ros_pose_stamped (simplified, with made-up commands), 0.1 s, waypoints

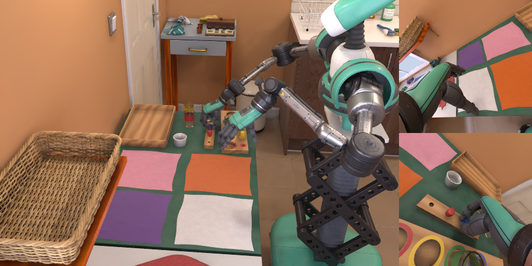R 550 -144 821, 1 0 -100, 100 1 1, 6, tips 16 34 124, 22 50 124, 6 61 126, -10 41 58, -21 40 53. L 426 305 1035, 0 0 -100, -95 -30 0, 96, tips 15 12 123, 21 -106 124, 4 -106 125, -13 -107 122, -28 -104 102. Base. Camera 437 1499 1782, 8 -85 -52, -99 -10 1
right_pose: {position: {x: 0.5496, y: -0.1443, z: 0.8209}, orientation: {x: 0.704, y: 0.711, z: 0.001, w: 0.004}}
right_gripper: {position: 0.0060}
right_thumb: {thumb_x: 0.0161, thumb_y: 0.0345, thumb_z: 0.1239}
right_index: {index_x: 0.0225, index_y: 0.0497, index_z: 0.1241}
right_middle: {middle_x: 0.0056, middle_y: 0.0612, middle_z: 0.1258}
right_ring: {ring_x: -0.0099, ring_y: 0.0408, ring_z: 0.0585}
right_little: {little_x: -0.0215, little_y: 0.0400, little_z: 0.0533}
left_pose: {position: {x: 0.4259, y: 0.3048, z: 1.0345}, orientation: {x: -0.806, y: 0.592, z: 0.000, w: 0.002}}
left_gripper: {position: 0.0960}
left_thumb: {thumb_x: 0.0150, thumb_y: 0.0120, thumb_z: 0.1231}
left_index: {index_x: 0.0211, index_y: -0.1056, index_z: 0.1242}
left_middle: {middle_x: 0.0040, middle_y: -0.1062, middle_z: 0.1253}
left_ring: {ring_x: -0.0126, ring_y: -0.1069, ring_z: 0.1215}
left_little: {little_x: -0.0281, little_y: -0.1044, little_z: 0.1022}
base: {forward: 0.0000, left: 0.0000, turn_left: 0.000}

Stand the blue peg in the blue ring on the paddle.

right_pose: {position: {x: 0.5487, y: -0.1449, z: 0.8356}, orientation: {x: 0.705, y: 0.709, z: 0.002, w: 0.002}}
right_gripper: {position: 0.0000}
right_thumb: {thumb_x: 0.0160, thumb_y: 0.0450, thumb_z: 0.1208}
right_index: {index_x: 0.0226, index_y: 0.0476, index_z: 0.1235}
right_middle: {middle_x: 0.0056, middle_y: 0.0502, middle_z: 0.1208}
right_ring: {ring_x: -0.0099, ring_y: 0.0411, ring_z: 0.0572}
right_little: {little_x: -0.0215, little_y: 0.0410, little_z: 0.0513}
left_pose: {position: {x: 0.4262, y: 0.3042, z: 1.0352}, orientation: {x: -0.806, y: 0.592, z: 0.000, w: 0.002}}
base: {forward: 0.0000, left: -0.0001, turn_left: 0.000}
